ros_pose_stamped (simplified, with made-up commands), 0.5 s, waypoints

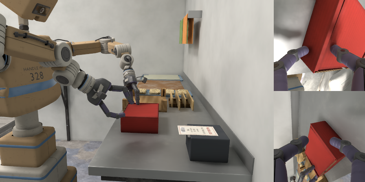R 489 -175 122, 72 38 -58, -54 -20 -81, 37, tips 0 -27 146, 0 26 146. L 495 97 60, 26 -53 -81, 36 -72 59, 38, tips 0 28 146, 0 -27 146. Base. Camera 604 -933 343, -10 97 -21, 99 10 0
right_pose: {position: {x: 0.4886, y: -0.1749, z: 0.1219}, orientation: {x: -0.743, y: 0.486, z: -0.223, w: 0.402}}
right_gripper: {position: 0.0372}
right_thumb: {thumb_x: 0.0000, thumb_y: -0.0273, thumb_z: 0.1463}
right_index: {index_x: 0.0000, index_y: 0.0265, index_z: 0.1463}
left_pose: {position: {x: 0.4948, y: 0.0974, z: 0.0597}, orientation: {x: 0.926, y: 0.216, z: 0.070, w: 0.302}}
left_gripper: {position: 0.0380}
left_thumb: {thumb_x: 0.0000, thumb_y: 0.0277, thumb_z: 0.1460}
left_index: {index_x: 0.0000, index_y: -0.0269, index_z: 0.1463}
base: {forward: 0.0000, left: 0.0000, turn_left: 0.000}

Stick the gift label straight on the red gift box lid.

right_pose: {position: {x: 0.5874, y: -0.2433, z: 0.1054}, orientation: {x: -0.684, y: 0.498, z: -0.255, w: 0.468}}
right_gripper: {position: 0.0368}
right_thumb: {thumb_x: 0.0000, thumb_y: -0.0265, thumb_z: 0.1461}
right_index: {index_x: 0.0000, index_y: 0.0266, index_z: 0.1462}
left_pose: {position: {x: 0.5014, y: 0.0944, z: 0.0951}, orientation: {x: 0.921, y: 0.232, z: 0.076, w: 0.303}}
left_gripper: {position: 0.0366}
left_thumb: {thumb_x: 0.0000, thumb_y: 0.0267, thumb_z: 0.1469}
left_index: {index_x: 0.0000, index_y: -0.0271, index_z: 0.1471}
base: {forward: 0.0001, left: 0.0000, turn_left: 0.000}
